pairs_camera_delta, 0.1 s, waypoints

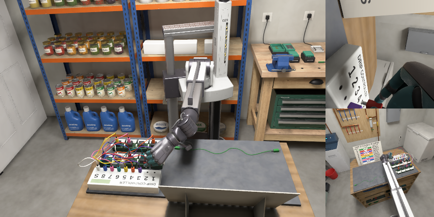R -66 231 1158, -74 41 52, -27 54 -80, 0, tips 16 40 121, 16 61 122, 7 33 70, -8 29 64, -17 31 56. Base. Camera 925, -7 -84 -54

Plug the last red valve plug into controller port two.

position x=+3 y=+11 z=+8 rotation rx=-0.4 ry=+0.2 rz=-0.4 grip=+1 thumb thumb_x=+5 thumb_y=+33 thumb_z=-20 index index_x=+7 index_y=-35 index_z=-16 middle middle_x=+0 middle_y=-1 middle_z=+0 ring ring_x=+0 ring_y=-1 ring_z=-1 little little_x=+1 little_y=+0 little_z=+1 | base forward=+0 left=+0 turn_left=+0.0
